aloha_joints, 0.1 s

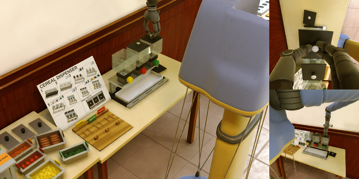R joints 103 50 -121 108 -68 2 -32, 701 -350 372, -3 1 -100, -100 4 3, 10, tips 0 -17 176, 15 16 178, -15 16 178. Torso joints 945. Base. Camera -559 1402 1522, 50 -62 -60, -78 -63 1
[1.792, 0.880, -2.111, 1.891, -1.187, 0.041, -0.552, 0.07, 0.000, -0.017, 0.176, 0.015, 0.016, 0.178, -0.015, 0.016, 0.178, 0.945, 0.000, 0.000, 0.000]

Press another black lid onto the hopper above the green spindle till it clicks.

[1.785, 0.879, -2.112, 1.887, -1.182, 0.036, -0.553, 0.00, 0.000, 0.001, 0.168, 0.015, 0.003, 0.172, -0.015, 0.002, 0.172, 0.945, 0.000, 0.000, 0.000]
